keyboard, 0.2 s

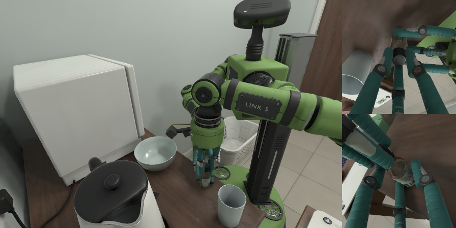R 82 418 365, -9 31 -95, -99 10 13, 41. L 76 368 362, 0 100 0, -33 0 94, 22. Camera 1272, -3 48 88, 100 6 0

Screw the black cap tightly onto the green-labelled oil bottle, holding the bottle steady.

R> x9 L> f1 e3 x21
